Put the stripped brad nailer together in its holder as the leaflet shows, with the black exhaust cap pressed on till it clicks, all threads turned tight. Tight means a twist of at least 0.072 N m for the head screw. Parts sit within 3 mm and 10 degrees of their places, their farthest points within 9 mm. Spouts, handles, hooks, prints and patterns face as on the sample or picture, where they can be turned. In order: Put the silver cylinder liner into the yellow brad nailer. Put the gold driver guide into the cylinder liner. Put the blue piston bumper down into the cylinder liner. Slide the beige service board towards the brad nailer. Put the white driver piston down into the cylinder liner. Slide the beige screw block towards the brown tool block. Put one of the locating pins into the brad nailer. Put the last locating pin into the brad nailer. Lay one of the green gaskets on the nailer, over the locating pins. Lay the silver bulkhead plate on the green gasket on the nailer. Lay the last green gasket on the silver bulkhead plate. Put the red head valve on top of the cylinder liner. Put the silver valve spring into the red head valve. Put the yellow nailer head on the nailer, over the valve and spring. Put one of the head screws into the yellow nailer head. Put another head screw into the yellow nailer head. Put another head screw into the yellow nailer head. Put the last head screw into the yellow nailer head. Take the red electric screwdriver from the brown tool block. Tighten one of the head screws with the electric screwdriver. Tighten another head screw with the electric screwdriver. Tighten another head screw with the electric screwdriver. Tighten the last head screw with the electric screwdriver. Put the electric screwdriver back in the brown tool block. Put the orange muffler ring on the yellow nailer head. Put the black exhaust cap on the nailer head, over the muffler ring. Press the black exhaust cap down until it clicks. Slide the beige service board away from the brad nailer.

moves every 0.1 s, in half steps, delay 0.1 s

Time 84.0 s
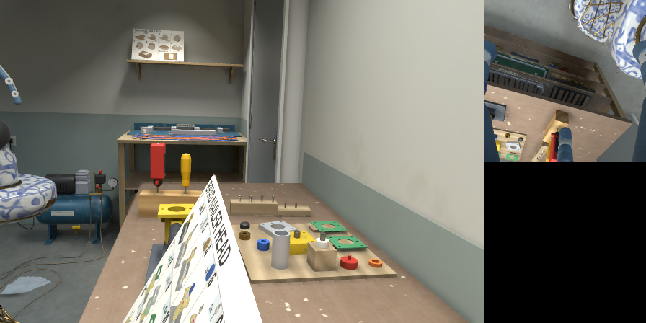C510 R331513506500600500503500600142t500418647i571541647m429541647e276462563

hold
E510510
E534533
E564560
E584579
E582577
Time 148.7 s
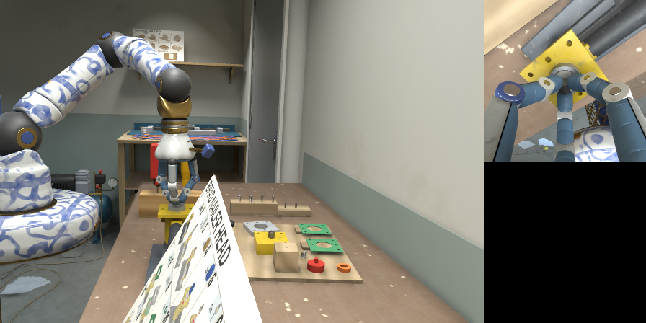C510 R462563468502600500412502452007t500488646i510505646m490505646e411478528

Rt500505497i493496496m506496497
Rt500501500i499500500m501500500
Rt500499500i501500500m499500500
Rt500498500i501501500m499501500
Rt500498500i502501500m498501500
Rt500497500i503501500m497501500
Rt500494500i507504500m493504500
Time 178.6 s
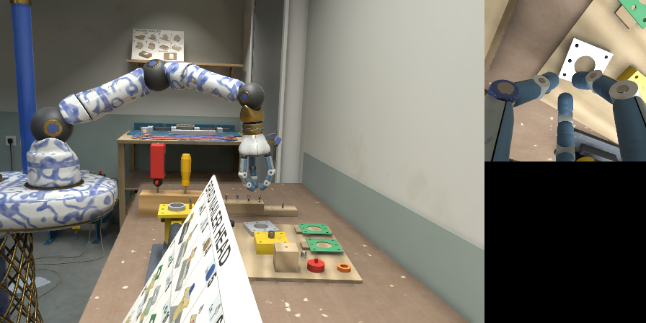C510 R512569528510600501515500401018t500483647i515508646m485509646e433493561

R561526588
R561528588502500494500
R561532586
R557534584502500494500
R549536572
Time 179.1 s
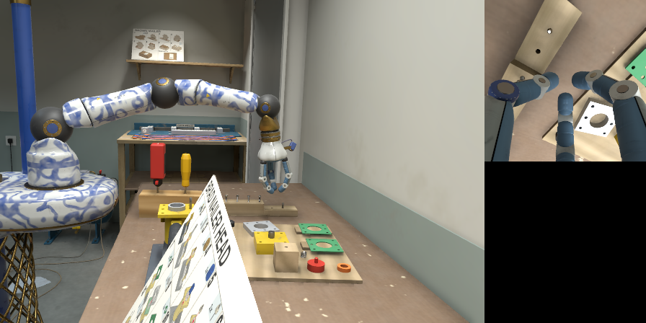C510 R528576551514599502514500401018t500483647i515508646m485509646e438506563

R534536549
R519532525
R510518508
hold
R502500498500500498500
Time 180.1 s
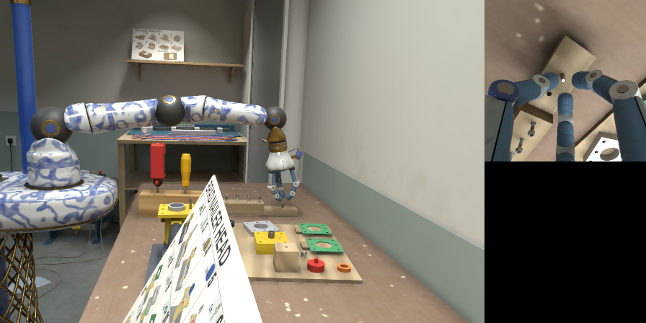C510 R535585560516599502514500401018t500483647i515508646m485509646e443519558

R500524500
R498514500
hold
hold
hold
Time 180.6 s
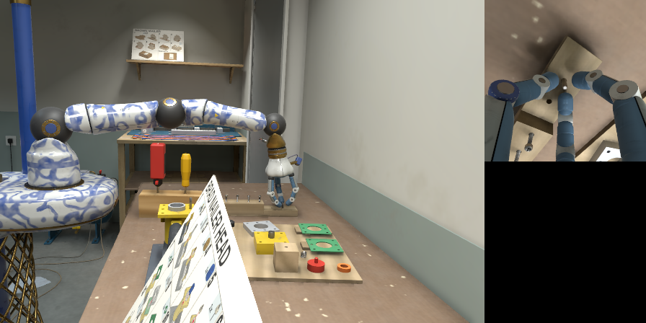C510 R534589560516599502514500401018t500483647i515508646m485509646e443521559

R500502500t500503500i498499500m502499500
R500504500t500505500i496498500m504497500
Rt500505500
Rt500505500i496498500m504497500
Rt500501499i499499499m501499499
Rt500504498i494497497m506497497
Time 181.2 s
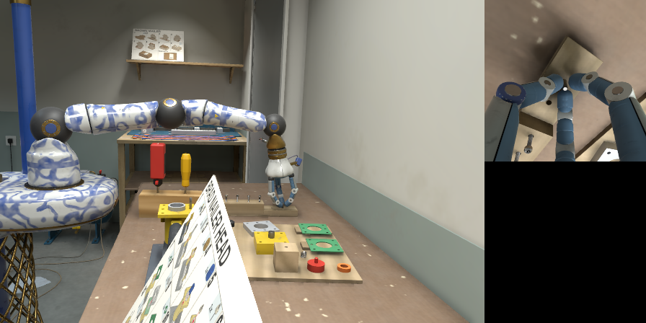C510 R534590560516599502514500401008t500489647i511506647m490506647e443521559

Rt500501500i498499500m502499500
R500498500t500501500i498499500m502499500
R500488500t500504498i495497497m505497497
R500478500
R500472500t500505498i494497497m506497497
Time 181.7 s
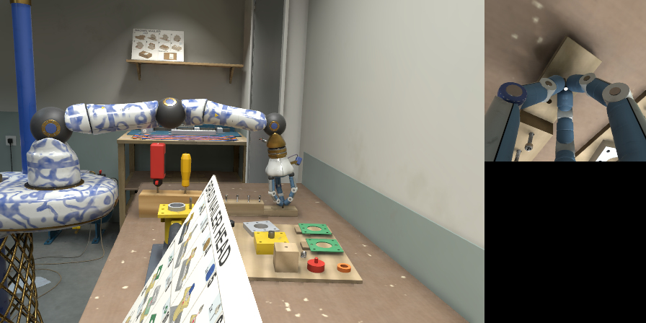C510 R535588560516599502514500401003t500491646i509505646m492504646e443521559

R500470498
R498468496
R494464492
R475460471e481450531
R456460446e464430547
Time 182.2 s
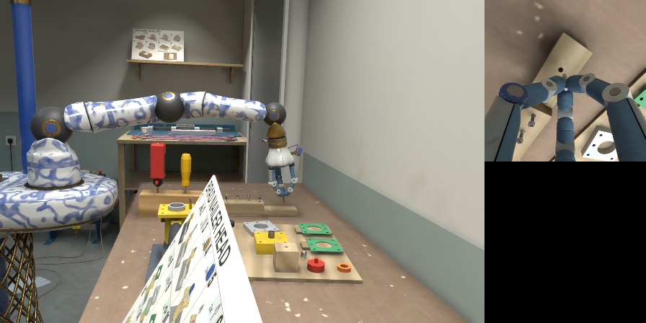C510 R534580558516599502514500401002t500492646i508505646m492504646e443517558

R441460428
R431466417
R429472415
R429474417
R429474415
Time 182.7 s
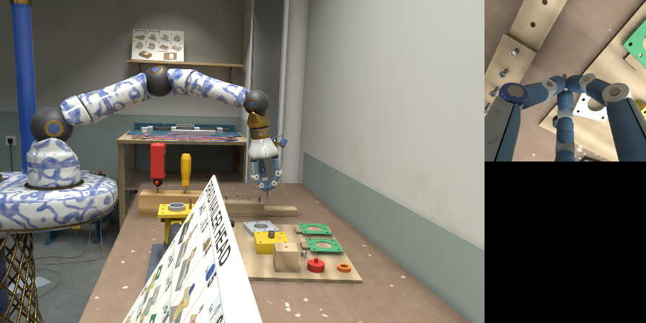C510 R517572540517599503514501401002t500492646i508505646m492504646e433497566

R429474413e472448491
R427474413e474454487
R429474415e477456481
R429474413e477458475
R429474413e479460471
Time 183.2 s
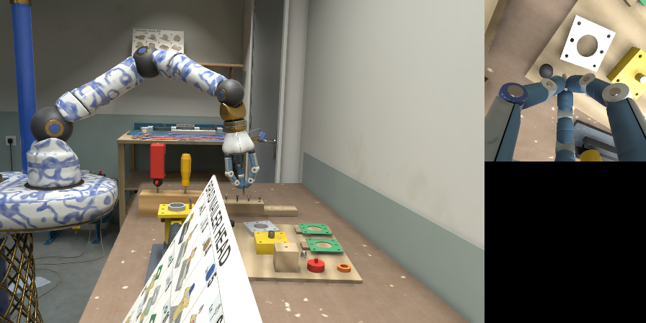C510 R499565518516599503514501401002t500492646i508505646m492504646e425483563

R429476413e479462467
R429476413498498502500e479464465
R429474413e481468463
R429474417e483470463
R429474415e484472459
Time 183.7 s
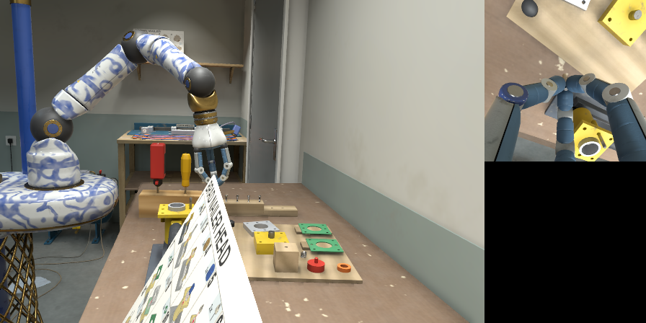C510 R479558494516599503516500401002t500492646i508505646m492504646e419471553

R429478415e486476457
R429480415500500500500e488480456
R429484415e490484454
R433494419
R441508430
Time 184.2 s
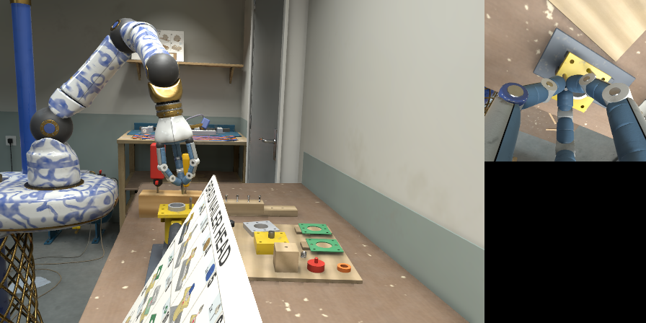C510 R462554475517599503516500401002t500492646i508505646m492504646e416467543

R460522454
R481528477
R494520492
hold
hold
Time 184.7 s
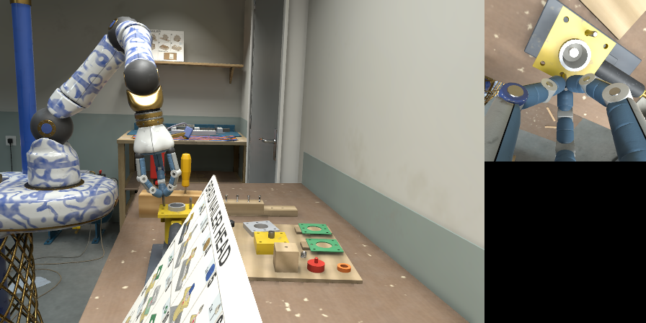C510 R455559466517599503516500401002t500492646i508505646m492504646e417467535

hold
R502504504498500508500
R504506506497500514500
R504506504498500512500
R500504500
R498504498
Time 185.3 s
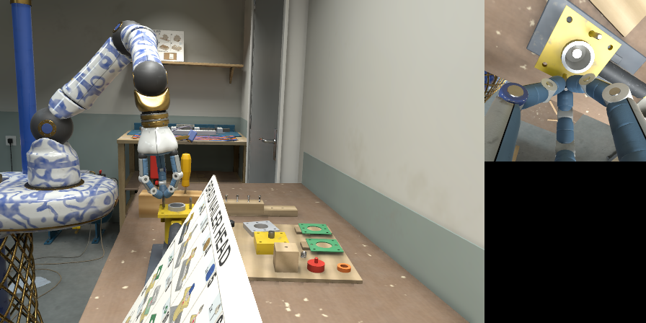C510 R455560467510600501516500401002t500492646i508505646m492504646e420469537

R498506498
R500508500
R500510500
R500510502
hold
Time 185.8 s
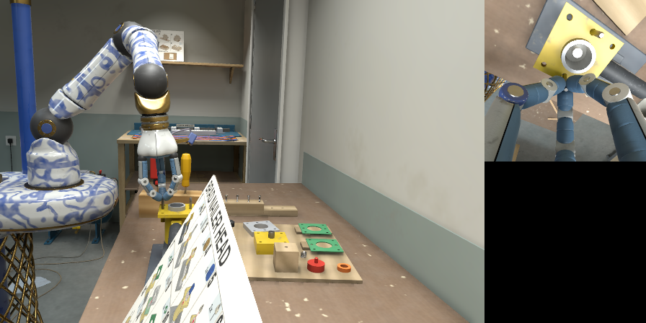C510 R455562467510600501515500401002t500492646i508505646m492504646e420470537

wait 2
Rt500502499i497498498m503499498
Rt500501500i499500500m501500500
Rt500499500i501500500m499501500
Rt500498500i501501500m498501500
Rt500497500i502501500m498501500
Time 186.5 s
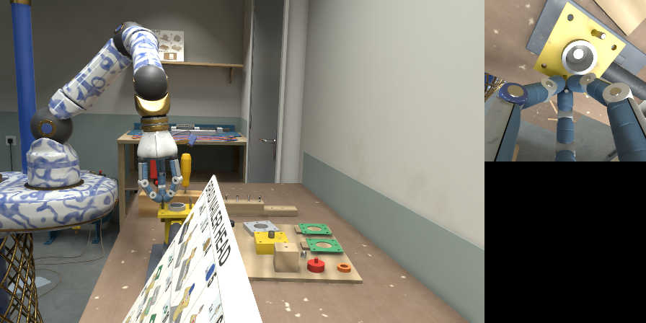C510 R455562467509600501515500401004t500491646i509506646m492505646e420470537

Rt500497500i502501500m498501500
Ri502501500m498501500
Rt500498500m498501500
R500494500500500502500t500498500
R502484500500500508500i501501501m498501501
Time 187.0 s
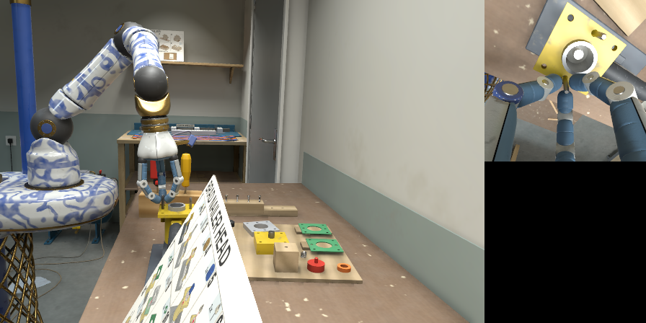C510 R455562467509600501516500401010t500487646i512507646m489506646e420470537

R502478500498500512500
R502478498498500512500t500499501
R502484498500500510500
R500492498
hold
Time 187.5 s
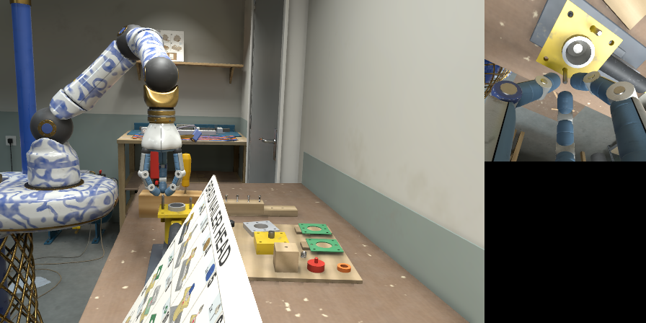C510 R455558467500600500516500401014t500485647i513508647m488507646e422472538

hold
hold
hold
R500502500
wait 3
Rt500506500i495497500m504498501
Rm504498501
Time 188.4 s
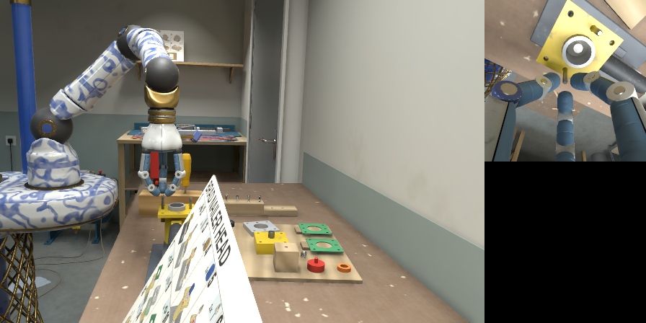C510 R455558467500600500516500401012t500486647i512507647m488507647e422472538

Rt500506500i495497500m505497500
Rt500506499i495496499m506497499
R500502500t500504499i497498499
R500508500t500507496i491494494m510494494e506508504
R500514500t500504498i494496497m506496497
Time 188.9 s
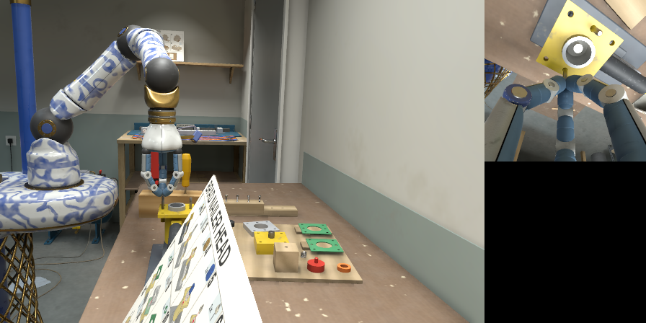C510 R455558467500600500516500401000t500493647i507504647m493504647e422472538

R500516500t500504498m505497497
R500518500t500505498i495497497m505497497
R502520500
R502520502
Ri495496498m506496497
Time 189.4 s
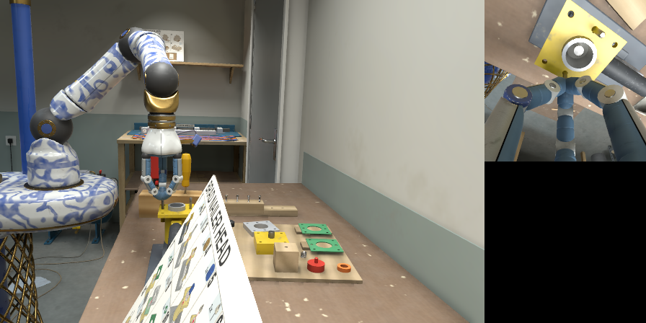C510 R455561467501600500516500401000t500495646i505503645m495503646e424473538

hold
hold
R500506500i494496497
R500494500
R500478500
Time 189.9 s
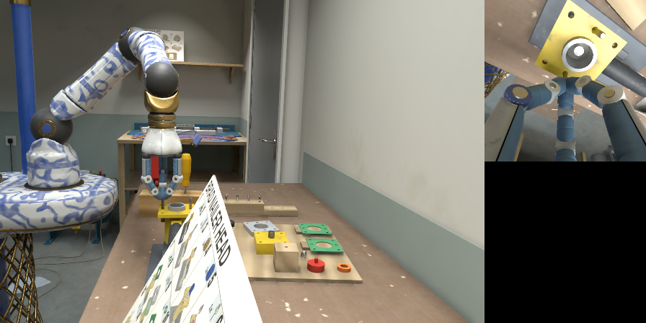C510 R455560467501600500516500401000t500495646i505503646m495503646e424473538

R500462500
R500460500t500506497i493495496m508495495
R500470500t500507496i491495495m509494494
R500484500t500509495i490494493m511494493
R500494500t500510495i488493493m512493493
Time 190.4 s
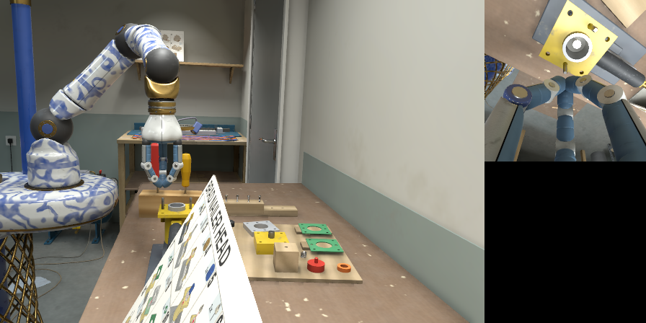C510 R455553467500600500516500401000t500493647i506504647m494504647e421471538

Ri487492492m513492492
Rt500511494i487492491m514492491
Rt500505497i494496496m507496496 B500499500
Rt500503498i496498497m504497497 B500493500
Ri496498498 B500482500
B500470500
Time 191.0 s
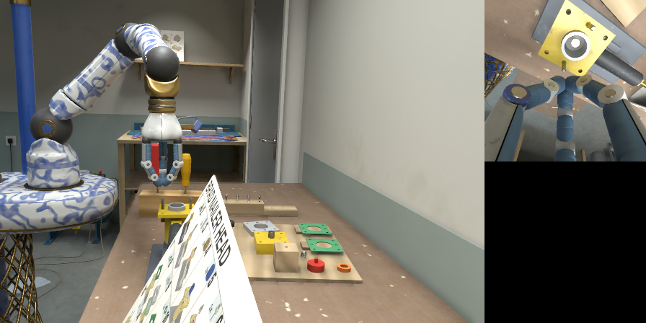C510 R455552466500600500516500401000t500493647i506504647m494504647e421471537

B500460501
B500454501
B499453501
B499456500
B500463500
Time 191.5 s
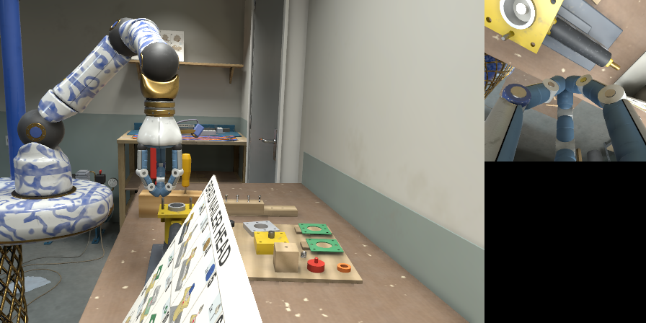C510 R458553444500600501516500401000t500493647i506504647m493504647e423471517

B500473500
B500485500
hold
hold
hold
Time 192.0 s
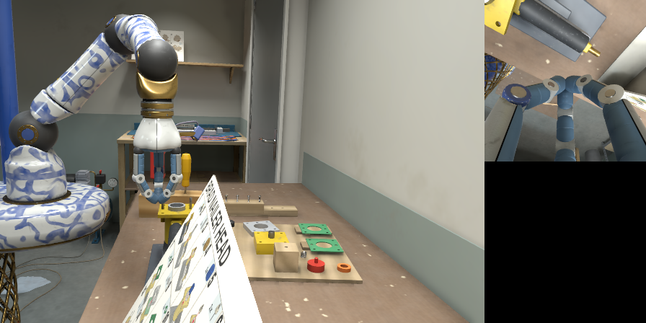C510 R459552434500600501516500401000t500493647i506504647m493504647e425471505

hold
hold
hold
R510494508500502500500t500503499i497498498m503498498
R523490519500506498500t500488502i510506502m490505502
R544496540500514496500t500468503i532519503m468518503
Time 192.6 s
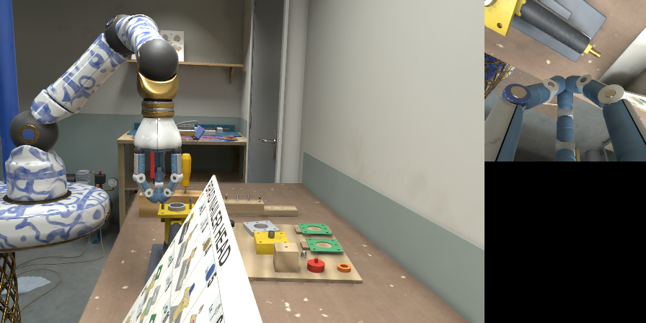C510 R460552435500600500515500401000t500492647i506504647m493504647e425471506

R562506554500522494500t500451500i543525500m458524500
R576516565502530490500t500462498i538522498m463522498
R581522569502534488500t500475497i522512497
R581526571502540488500t500490498i510505498e518530547
R583526573505544486500e520534547
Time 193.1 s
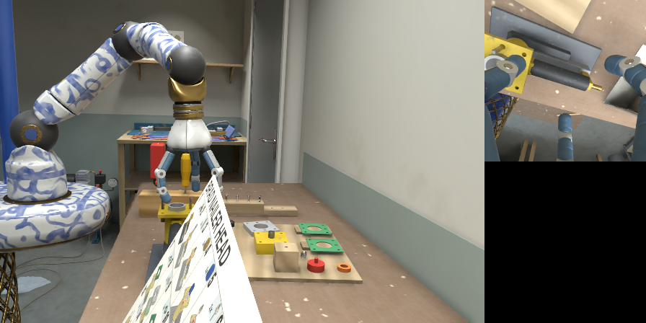C510 R476554448506600501494501400097t500444647i549529648m451528648e427474514

R583528573507546484500e516534543
R581528571507546484500e514532541
R583528573509548484500e514534539
R583528573511550484500e515536537
R583528571513550482500e513538535
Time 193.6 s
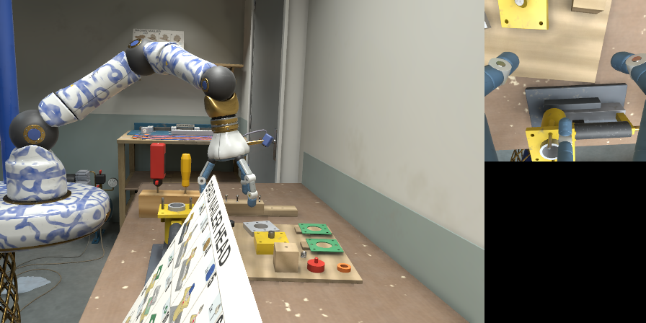C510 R498561467518598500455508411105t500439647i552530647m448530647e432483525

R583528571513550482500
R581528571515550483500
R583528573517550483500
R581528571517548483500
R581528571517544485500e517552521
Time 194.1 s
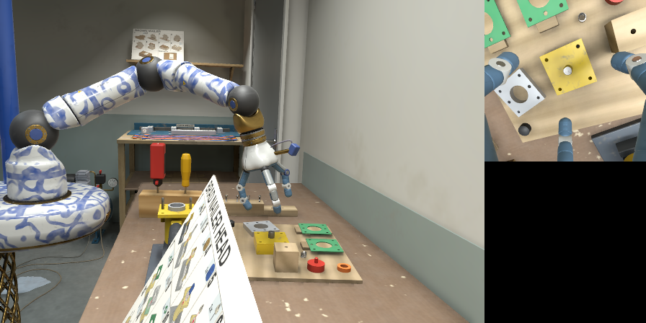C510 R520569486531595500423525442105t500439647i552530647m448530647e436494533

R583528571517542485500
R583528571517540485500
R583530571519538485500
R581532571519536487500
R577536565516530489500
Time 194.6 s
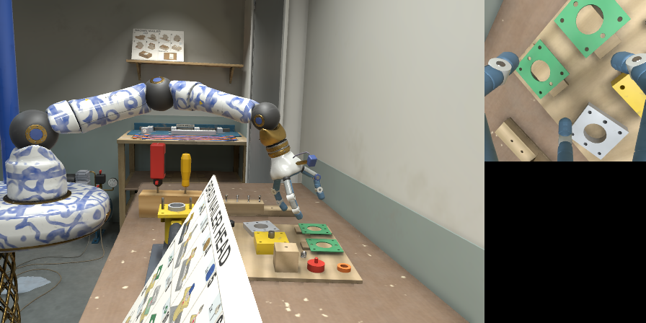C510 R542576504542591500411541478105t500439647i552530647m448530647e441508536

R568536557512524490500
R547536538508514492500
R527532521504506494500
R512518506502502496500
hold
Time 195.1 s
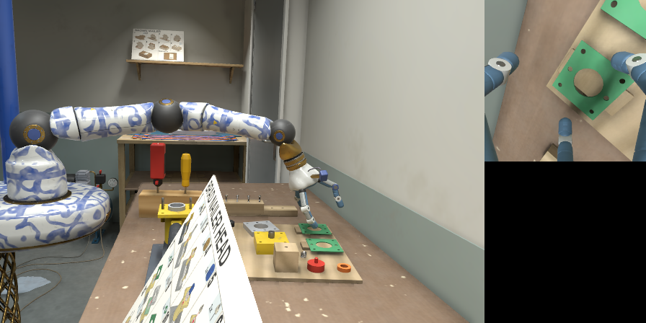C510 R556586517548588500412548499105t500439647i552530647m448530647e446523530

hold
hold
R500500500
R502506496
R504516492500500502500
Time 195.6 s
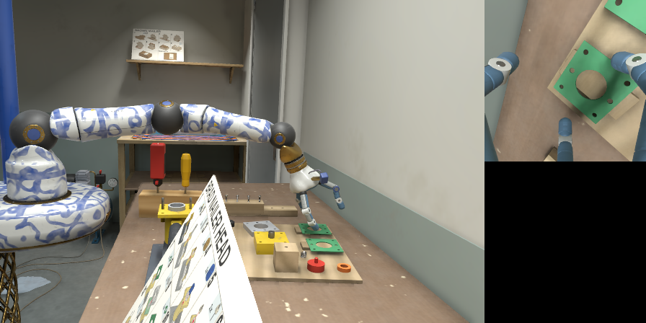C510 R557586517548588500412548500105t500439647i552530647m448530647e447523530

R506522490
R504524492500502502500
R502518496
R500508498
hold
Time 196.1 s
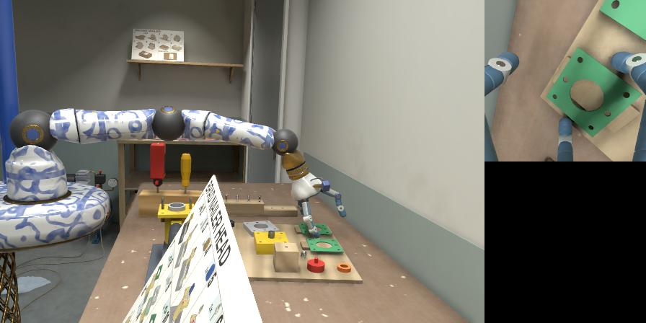C510 R558591515547588500412547500105t500439647i552530647m447530647e448526526

hold
R500504500t500506500i498499500m503499500
Rt500508500i496498500m505498500
R500506500
Rt500502500i495498500m505498500
Ri495498500m506498500
Ri495498500
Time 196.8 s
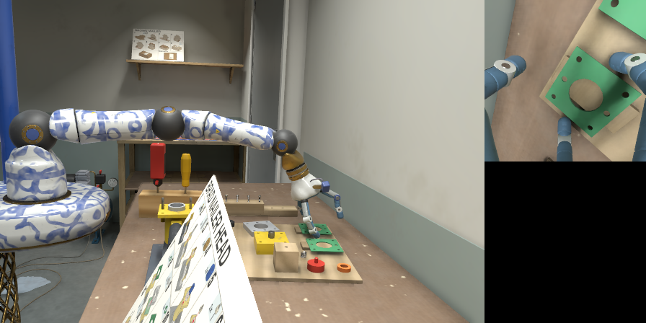C510 R557591515547588500412547500097t500446647i550528647m449528646e448526526

Rt500501500i495498500m506498501
Rt500502500
hold
R500500498t500498500i499500500m501500500
R496488494t500502500i494497500m506497500
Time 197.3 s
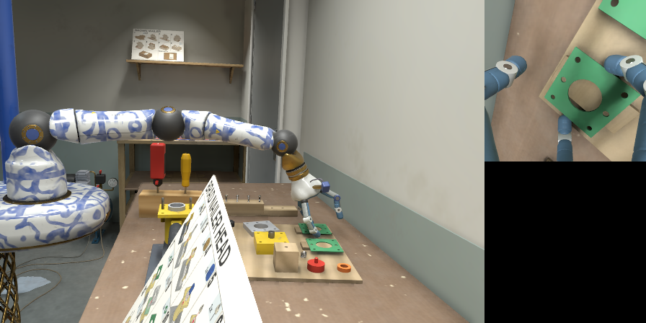C510 R557591515547588500412547500091t500447647i546526646m453526646e448526526

R488474488t500507499i488494499m513494499e491480522
R467458469500498500500t500513499i481490498m519490498e483454535
R446450450e472434545
R428448437500498500500t500495500i499503500m502503500
R419452431498496500500m501504500
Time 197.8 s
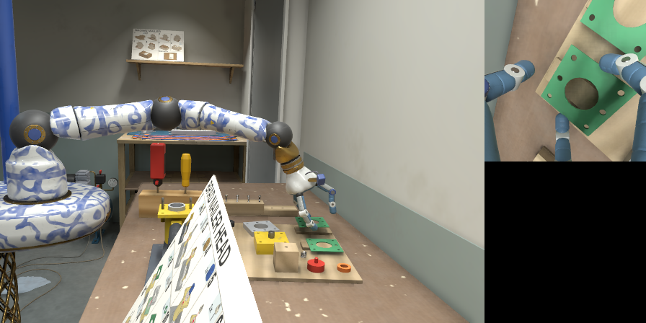C510 R549583508547588501412547500078t500458646i545520647m454520646e443513535

R415456427t500492501m502505500
R413456423500496502500i497504500m504504500
R415456425500496502500i497503500e472434495
R415456427500496502500i496502500m505502500e472440493
R413456431498496502500e470440489
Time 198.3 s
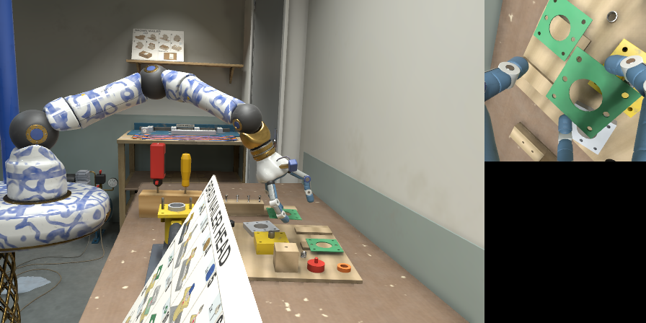C510 R527572489548588503412548496090t500449647i547528647m454528646e434494536

R409456430498496502500i495500500m505499500e469438483
R407456434500496502500i494499500e465438481
R404454440500496502500m505498500e463440479
R402454448500496502500i494498500m506498500e457442482
R398454456498496502500i493497500m506497500e451442486
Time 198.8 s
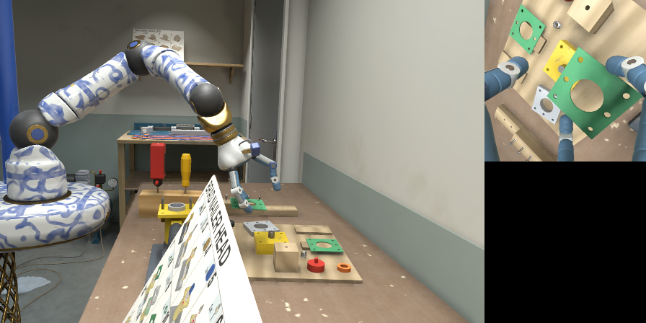C510 R506562475548588504413548493090t500449647i546528647m454528646e427481532

R393456468500496502500e440442492
R391456480500496502500i493497500m507497500e432442495
R390462490500496502500i492497500e428448501
R398472496m508498500e432456505
R426494499500498502500m508498500e454474502
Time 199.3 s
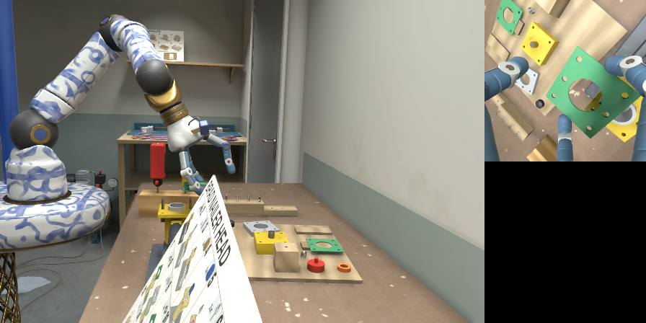C510 R478551468548587506413548490089t500449647i546526647m454526647e411466530

R458510498i491498500e480488499
R482512497i491498499m509498500e496498498
Re502500500
Ri491498499
Rm510498500
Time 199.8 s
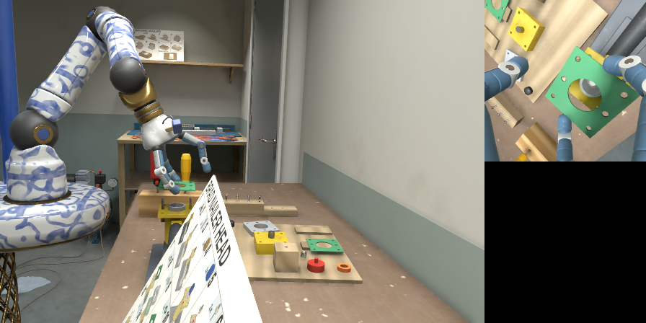C510 R467552468548588506413548489088t500449647i545525647m454526647e404462530

R502502500500500500500i490498500
R500514500502500498500
R498526500502502496500i490498499m511498499
R496528500502502494500
R496524502m512498499
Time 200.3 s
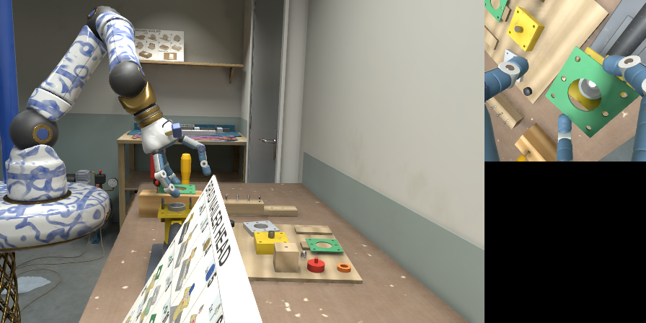C510 R468554468549587507413549490088t500449647i545525647m454526647e405462529

R498514502502500498500i489499499
R500508502m512498499
R502504500
R500504500
R500504500i488499500m513498499
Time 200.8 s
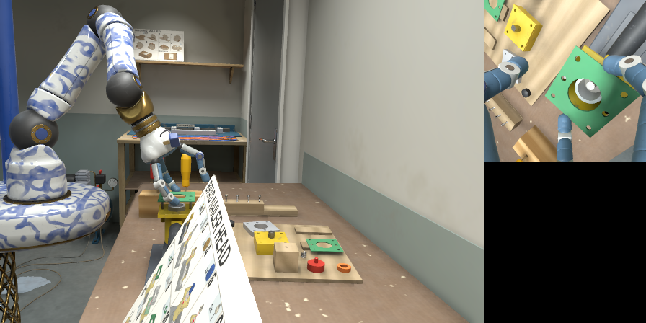C510 R467558469550586508414551491088t500449647i546525646m454525647e407462527

R500504500
Ri487499499m513498498
R500502500
hold
Ri486498499m513498499
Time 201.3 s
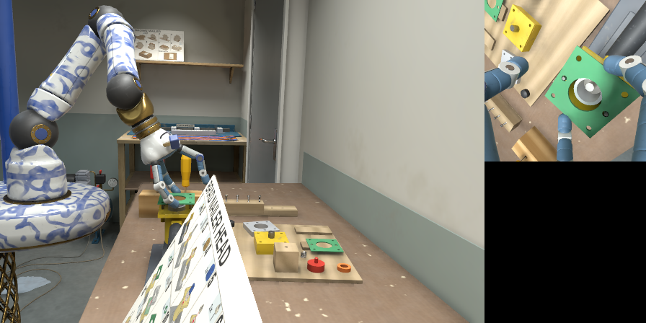C510 R467559469550586508414551491088t500449647i546526647m455525646e407462527

R500500500i491499499m512499499
R500508498498500500500i506500501m508499500
R500520498496498500500i510501501m506500500
R500526498494498500500m505500500
R498526496494498500500i506502500m504500500
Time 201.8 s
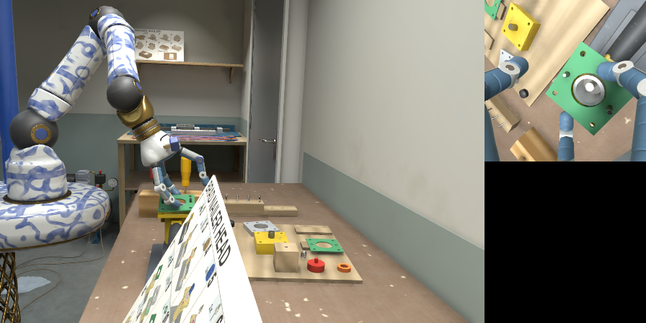C510 R467561469550586507414551490080t500449647i539524647m461525646e408462527

R498518496i505502500m504500500
R502514498m504500500
R504512500i506507501m504500500
Rm503501501
Ri505508502
Ri505509502m502502501
